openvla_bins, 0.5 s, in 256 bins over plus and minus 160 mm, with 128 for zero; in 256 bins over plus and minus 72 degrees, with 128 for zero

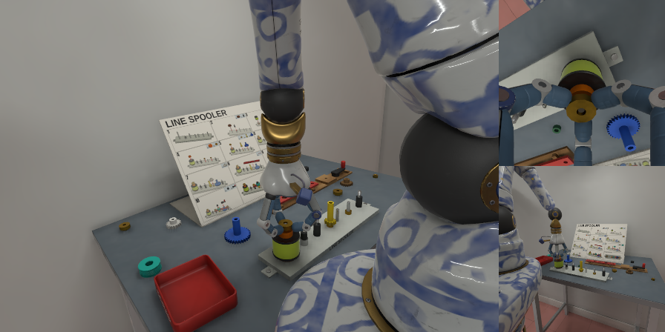R 71 125 543, 7 93 35, -95 -4 29, 23, tips 0 -20 132, 16 10 131, -17 11 131. Base. Camera 1185, -8 -94 -35

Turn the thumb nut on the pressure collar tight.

128 129 128 135 227 165 13 128 129 127 126 127 127 130 127 127 128 128 128
